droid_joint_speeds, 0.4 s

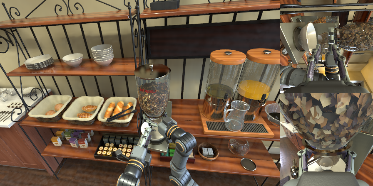R joints 112 -11 78 -13 -100 2, 537 -152 1263, 100 -4 -1, -4 -100 0, 69. L joints 108 -13 80 43 -93 98, 455 -62 1244, 56 -83 0, 0 -1 100, 37. Torso joints 286. Camera 57 215 1797, 70 -45 -55, -59 -80 -9

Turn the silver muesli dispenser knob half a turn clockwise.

[0.00, 0.00, 0.00, 0.00, 0.00, 0.00, 0.44, 0.00, -0.03, -0.06, -0.03, 0.04, -0.03, 0.65, 0.000]
